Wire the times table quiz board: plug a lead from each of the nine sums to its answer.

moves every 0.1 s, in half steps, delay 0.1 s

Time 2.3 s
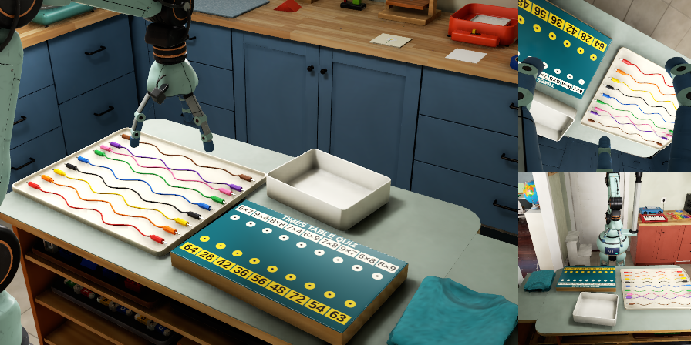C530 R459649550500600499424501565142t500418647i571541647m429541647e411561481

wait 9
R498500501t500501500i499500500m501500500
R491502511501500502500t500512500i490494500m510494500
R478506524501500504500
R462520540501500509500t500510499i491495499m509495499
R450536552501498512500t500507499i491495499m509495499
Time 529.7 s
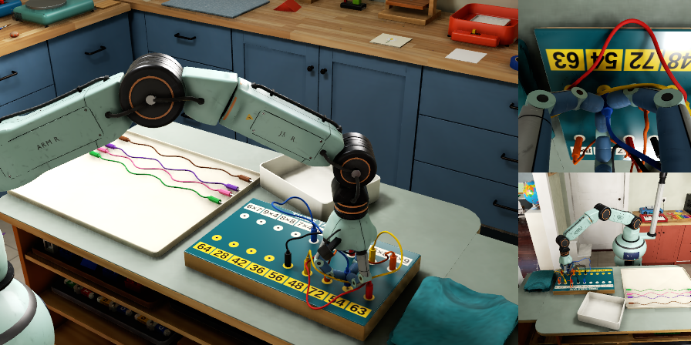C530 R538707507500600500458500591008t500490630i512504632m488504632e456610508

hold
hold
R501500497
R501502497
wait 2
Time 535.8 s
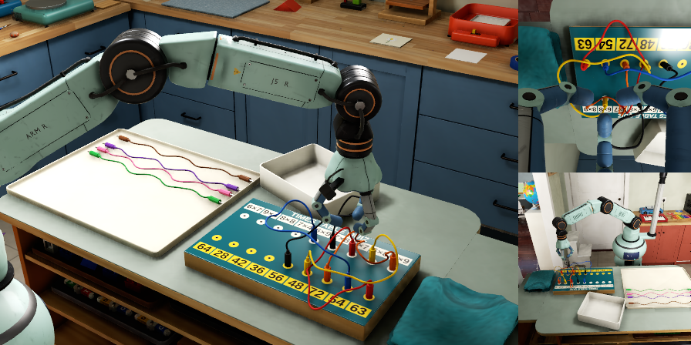C530 R538674507501600500458500591029t500478633i520511633m481511632e450598507

R500454500
R500478500
hold
R500500500
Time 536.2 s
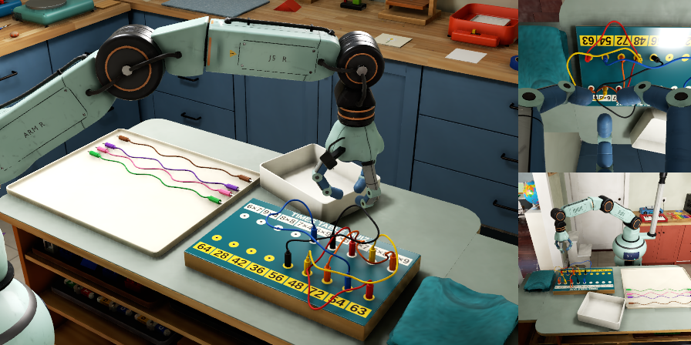C530 R538662507500600500458500591030t500477633i520512633m481511632e450597506

hold
hold
hold
hold
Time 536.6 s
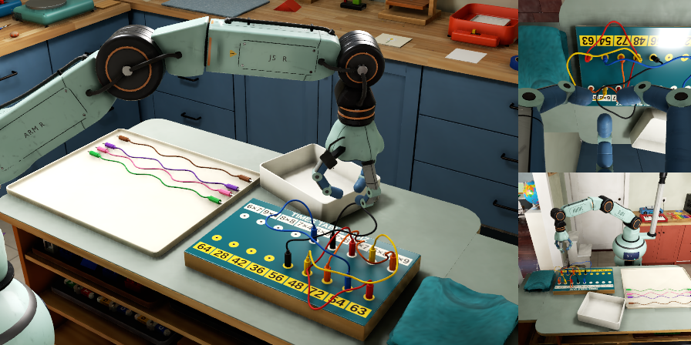C530 R538662507500600500458500591030t500477633i520512633m481511632e450597506

hold
R499500503m499501500
R492504511501498502500t500496500i503502500m496502500
R482510526501496502500
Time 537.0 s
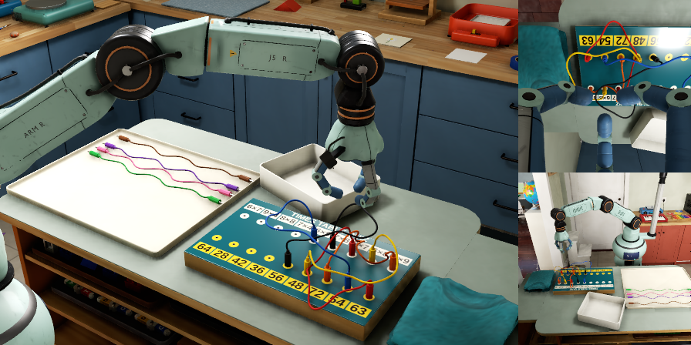C530 R537662507500600500458500591030t500477633i520512633m480512633e450597506

R468518547503494501500
R456524565504492500500
R444530581505490502500
R436536592506488503500
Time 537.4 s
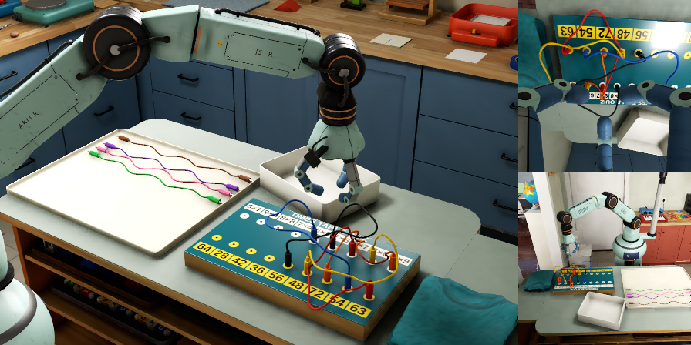C530 R530667519499600502453498588037t500473633i523513633m477513633e445591511

R433536595506486503500
R433538598507486501500
R433538598507488501500
R431538599508486502500
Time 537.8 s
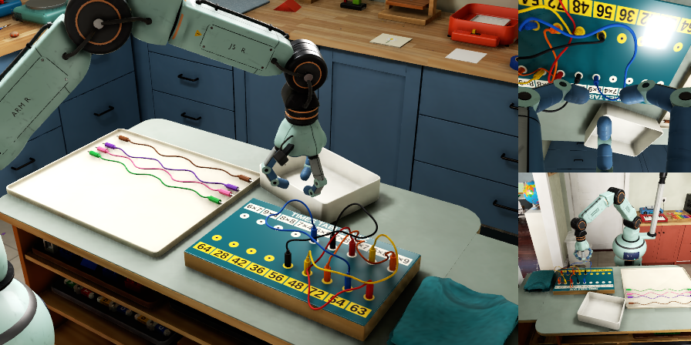C530 R513676543497600508443492582038t500473633i523514633m477513633e434582522

R435536594508486502500
R434536597508488502500
R433536598507488501500
R433538598509486500500
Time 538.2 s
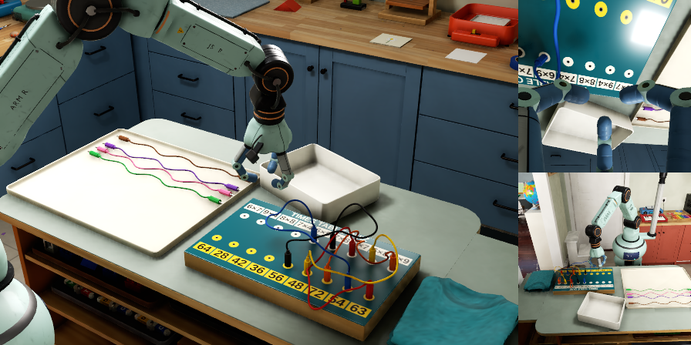C530 R500683562496599512436488576038t500473633i523514633m477513633e430580528

R434538597509486500500
R435536594508488502500
R433536595508488502500
R433538598509488500500
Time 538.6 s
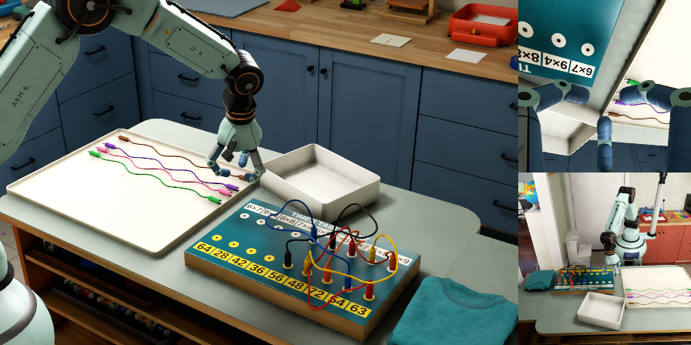C530 R485692584494598517429484569038t500473633i523514633m477513633e425581536

R437540593509488500500
R444540585507488501500
R455546568506490499500
R468552549506494499500
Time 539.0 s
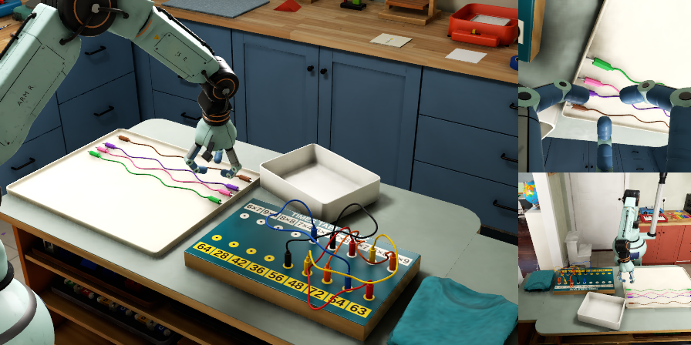C530 R471701604492597521423481561038t500473633i523514633m477513633e422584545

R481552528
R493546513
R499534503
R500524500
